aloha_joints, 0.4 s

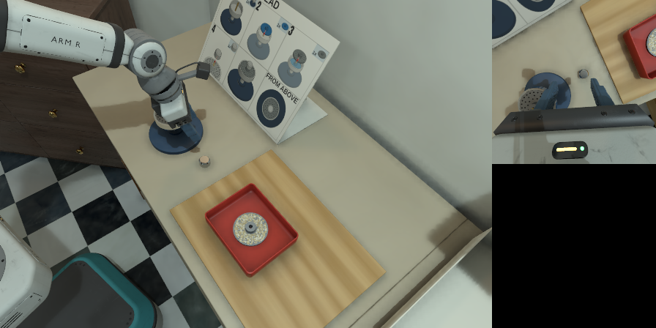R joints 16 22 105 -10 38 -150, 597 -173 127, 23 -17 -96, -62 -78 -1, 60. Torso joints 405. Camera 279 -572 709, 44 33 -83, 61 -79 1
[0.271, 0.383, 1.831, -0.171, 0.661, -2.616, 0.54, 0.405]

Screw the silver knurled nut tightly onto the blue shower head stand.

[0.357, 0.563, 1.685, -0.017, 0.856, -2.779, 0.54, 0.405]
